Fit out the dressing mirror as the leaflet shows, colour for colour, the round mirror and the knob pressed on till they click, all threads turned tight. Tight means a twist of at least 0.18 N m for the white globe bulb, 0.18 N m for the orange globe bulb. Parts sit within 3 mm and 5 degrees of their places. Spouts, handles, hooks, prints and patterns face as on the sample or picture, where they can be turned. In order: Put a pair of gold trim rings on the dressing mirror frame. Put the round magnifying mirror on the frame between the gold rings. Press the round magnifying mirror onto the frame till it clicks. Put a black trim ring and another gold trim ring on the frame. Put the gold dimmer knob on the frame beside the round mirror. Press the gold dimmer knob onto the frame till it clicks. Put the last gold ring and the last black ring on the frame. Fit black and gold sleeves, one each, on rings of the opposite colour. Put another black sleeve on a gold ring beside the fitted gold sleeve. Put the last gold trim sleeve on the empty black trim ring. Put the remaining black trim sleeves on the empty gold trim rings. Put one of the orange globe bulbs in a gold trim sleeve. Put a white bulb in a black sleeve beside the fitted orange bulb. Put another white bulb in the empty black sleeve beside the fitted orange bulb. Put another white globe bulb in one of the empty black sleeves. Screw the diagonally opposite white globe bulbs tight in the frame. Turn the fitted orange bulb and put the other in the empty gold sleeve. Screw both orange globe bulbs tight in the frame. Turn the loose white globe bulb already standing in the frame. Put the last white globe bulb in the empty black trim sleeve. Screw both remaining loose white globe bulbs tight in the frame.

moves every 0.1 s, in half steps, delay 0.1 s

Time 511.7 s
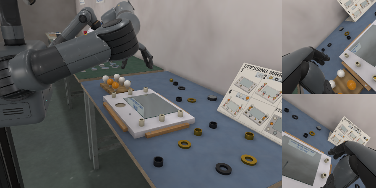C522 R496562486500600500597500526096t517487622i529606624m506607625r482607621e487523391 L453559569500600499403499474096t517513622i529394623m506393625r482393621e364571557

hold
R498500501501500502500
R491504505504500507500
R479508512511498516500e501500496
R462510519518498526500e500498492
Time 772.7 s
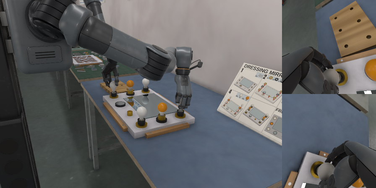C522 R550605482491591540502541409037t517517623i526572624m506569625r487540565e510542408 L464603545521595475572468438036t516481624i526428625m506428625r487460565e427476561

R498500499t501519497i499491498m500490497r500500497 Lt502480495i499512497m500511497r500500497
Rt502519497i499490498r500500497 Lt502480496r500500497
R499500498500500500500r500500497 Lr500500497
Rt502521496r500500497
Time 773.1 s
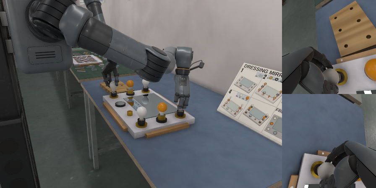C522 R550605482494591541495541409036t516517623i526571624m506568625r487541561e510542408 L464603545521595475572468438036t516481623i526429625m506429624r487460561e427476561

Lm500510497r500499497
Rt502516498i499493499m500493498 Lt501484497i499509498m500508498r500500498
R500498500t501505499i500498499m500497499r500500501 L500500500t500495499i500503499m500503499r500500501
Rt500499500i500501500m500501500 Lt500501500i500499500m500499500
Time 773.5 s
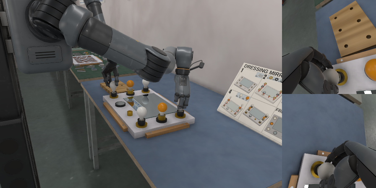C522 R550605482494591541494541409036t516517624i526571625m506568625r487541559e510542408 L464603545521595475572468438036t516482623i526429625m506429625r487459558e427476561

Rt500499500i500501500m500501500 Lt500501500i500499500
Rt500498500i500502500m500502500 Lt500501500i500498500m500498500
Rt500498500i500502500m500502500 Lt500502500i500498500m500498500
R502498499500496500500t500495500i501506500m500507500r500500501 Lt500505500i501494500m500493500r500500501
R502500499500476500500i501508500m500511500r500500504 Lt500506500i501492500m500492500r500500504
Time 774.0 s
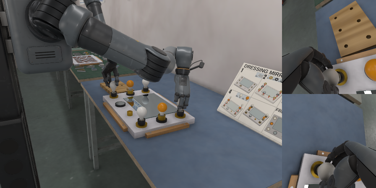C522 R550604482494591541495541409045t516513623i526575624m506573625r487541560e510542408 L464603545521595475572468438045t516486624i526425625m506424625r487459560e427476561

R504500501500452500500t500498500r500500505 L498500499499500498500t501503500r500500505
R507500502500426500500t501501500r500500504e510480491 Lr500500504
R507500502500414500500r500500503 Lr500500503
R504500501500442500500
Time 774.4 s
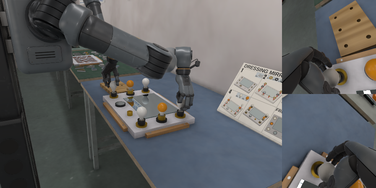C522 R551605482475591533540540418054t517512623i527581624m506582625r487540566e512539407 L464603545522594475571467438054t517489623i527418625m506418625r487460565e426476561

R502498499500478500500
hold
hold
R498500501t500503500i500497500m500497499 Lt500497500i500503500m500503500
R498502501t500505500i500495500m500494499 L500498500t500494500i500505500m500505500
